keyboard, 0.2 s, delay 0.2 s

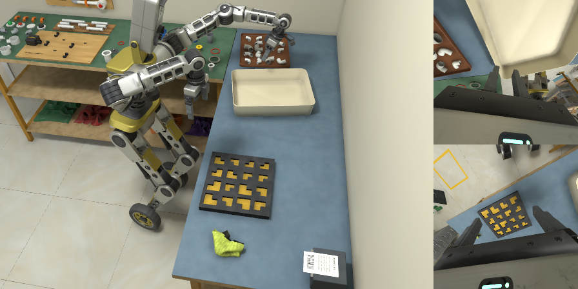R -87 951 1090, 0 100 0, 41 0 91, 110. L 228 1113 1648, -38 92 -5, -40 -21 -89, 28. Base. Camera 1292, -1 73 68, 100 2 0

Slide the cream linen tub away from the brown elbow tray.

L> d4 f21 w9 i3 q6 j1
